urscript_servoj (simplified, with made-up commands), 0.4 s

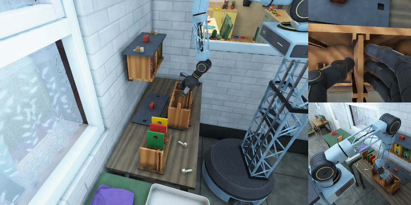R joints 15 75 7 120 14 -42 71, 591 -92 155, 42 -15 -90, -16 -98 9, 18, tips 0 -22 175, 30 19 178, 0 19 178, -30 19 178. Torso joints 932. Base. Camera 675 1053 923, 9 -79 -61, -99 -12 0
servoj([0.2641, 1.3150, 0.1294, 2.0912, 0.2446, -0.7403, 1.2337])
rq_move(225)
set_thumb([0.000, -0.022, 0.175])
set_index([0.030, 0.019, 0.178])
set_middle([0.000, 0.019, 0.178])
set_ring([-0.030, 0.019, 0.178])
set_torso([0.932])
set_base([0.000, 0.000, 0.0000])

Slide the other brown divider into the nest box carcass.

servoj([0.2643, 1.3029, 0.1303, 2.1015, 0.2466, -0.7390, 1.2330])
rq_move(219)
set_thumb([0.000, -0.024, 0.175])
set_index([0.030, 0.021, 0.178])
set_middle([0.000, 0.022, 0.178])
set_ring([-0.030, 0.022, 0.178])
set_base([0.000, 0.000, -0.0002])
